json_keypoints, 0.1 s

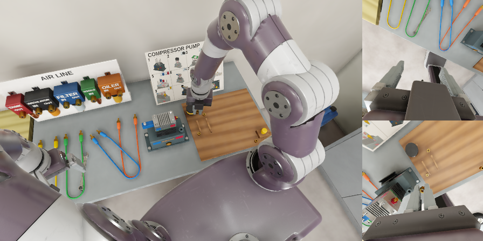R 395 -190 202, 0 -1 -100, -59 -81 1, 12. L 352 316 321, 0 0 -100, 0 -100 0, 94. Base. Camera 63 97 906, 41 -25 -88, -52 -85 0
{"right": {"points": [395.2, -189.1, 321.8, 404.4, -177.0, 201.7, 385.5, -203.1, 202.0]}, "left": {"points": [352.1, 316.1, 441.3, 351.9, 259.1, 321.3, 351.9, 373.1, 321.3]}, "base": [0.0, 0.0, 0.000]}

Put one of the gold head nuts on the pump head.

{"right": {"points": [417.9, -147.6, 346.2, 422.1, -139.2, 226.2, 412.8, -156.9, 226.3]}, "left": {"points": [352.0, 316.1, 441.3, 351.9, 259.0, 321.4, 351.9, 373.0, 321.3]}, "base": [0.0, -0.1, 0.000]}
